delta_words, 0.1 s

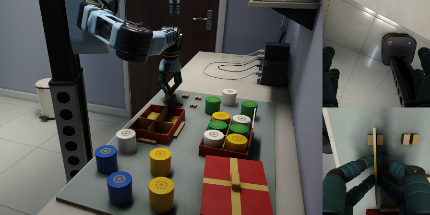R 36 420 1050, 1 100 0, 94 0 -35, 0, tips 19 -8 131, 19 6 131, -19 7 131, -19 -8 131. L 64 169 1545, 0 100 0, 7 0 -100, 112, tips 19 66 131, 19 -66 131, -19 -66 131, -19 66 131. Base. Camera 475, 0 43 90, 100 0 0

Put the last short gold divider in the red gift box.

R left 3 up 22 near 13 tipnear 1 ccw 6 open 1t500516491i500475485m500475485r500524486 L right 0 tipaway 0 B500500500
